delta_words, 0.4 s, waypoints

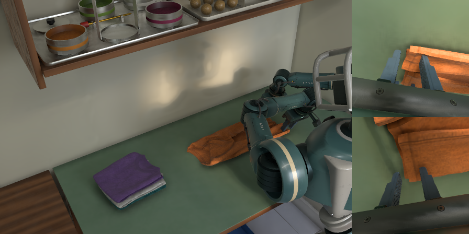R 369 1050 1428, -17 97 15, -86 -8 -50, 33. L 438 1050 1327, -24 92 30, -87 -7 -49, 34. Base. Camera 1075, -2 59 80, 100 4 0

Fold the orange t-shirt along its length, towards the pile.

R down 5 away 1 tipaway 0 L left 2 down 4 away 2 tipaway 0 B500500500
